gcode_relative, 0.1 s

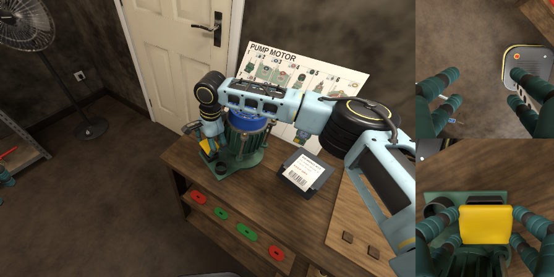R 521 -38 76, 0 0 -100, 89 46 0, 56, tips 18 -35 130, 19 38 131, -19 37 131, -19 -35 131. L 303 401 241, 0 0 -100, 0 -100 0, 56, tips 19 36 131, 19 -36 131, -19 -37 131, -19 36 131. Base. Head -4 49. Camera 131 -4 555, 66 -5 -75, -7 -100 0

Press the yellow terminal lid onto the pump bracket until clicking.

T1 G91 G1 X-0.1 Y0.0 Z-4.8 A0.0 B0.0 C0.3 S41.8
T2 G91 G1 X0.0 Y0.0 Z0.0 A0.0 B0.0 C0.0 S56.2
